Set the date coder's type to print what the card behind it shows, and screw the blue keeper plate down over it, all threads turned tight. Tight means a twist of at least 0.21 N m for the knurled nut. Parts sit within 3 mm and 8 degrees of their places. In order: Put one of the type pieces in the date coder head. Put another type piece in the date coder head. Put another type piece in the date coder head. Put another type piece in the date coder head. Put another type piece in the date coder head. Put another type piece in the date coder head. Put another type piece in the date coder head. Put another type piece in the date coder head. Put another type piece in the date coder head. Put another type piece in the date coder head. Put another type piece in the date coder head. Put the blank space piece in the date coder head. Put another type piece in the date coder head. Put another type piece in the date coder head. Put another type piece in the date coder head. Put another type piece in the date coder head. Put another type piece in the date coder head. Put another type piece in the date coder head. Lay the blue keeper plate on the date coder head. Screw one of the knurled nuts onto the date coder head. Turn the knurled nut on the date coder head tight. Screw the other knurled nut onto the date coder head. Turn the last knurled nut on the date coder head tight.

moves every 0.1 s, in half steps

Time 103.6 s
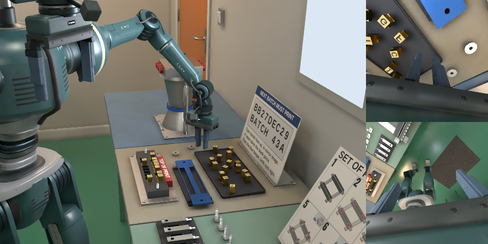C522 R449558431500600500454500411110e381516404 L520673615500600499423500564021e466568629

L602510540502560499500
L590514536502552499500
L583514528502548499500
L559510519502534499500
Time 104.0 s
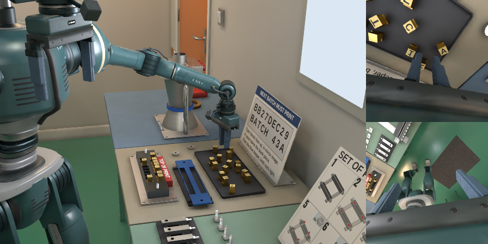C522 R449558431500600500454500411110e381516404 L540676623499600499455501589021e470596620

L534504510503520498500
hold
hold
L503500501
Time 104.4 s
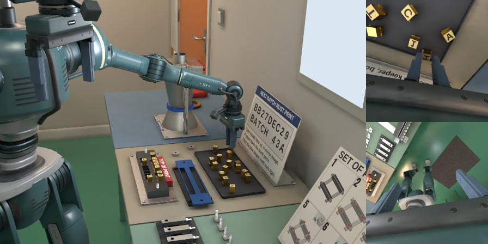C522 R449558431500600500454500411110e381516404 L545676624500600500463500593021e473599616

hold
hold
L499506498500498500500
L501512497500496500500
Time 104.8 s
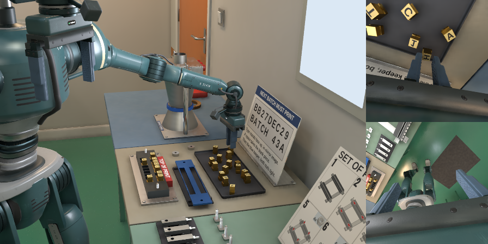C522 R449558431500600500454500411110e381516404 L545677624500600500462500593021e474599616

L501520497500496500500
L500522500
L500518500
L500510500
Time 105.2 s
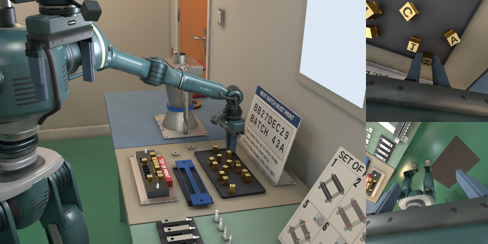C522 R449558431500600500454500411110e381516404 L545681623500600500461500592021e475601614

L500504500
L500502500500500500479
hold
hold
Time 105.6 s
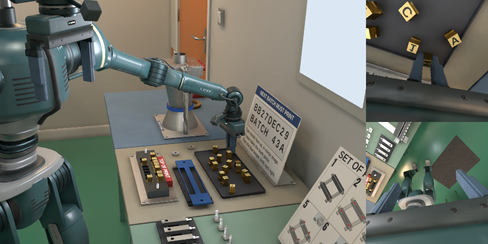C522 R449558431500600500454500411110e381516404 L545681623500600500461500592016e475601613

hold
L500498500
L500492500
L500484500
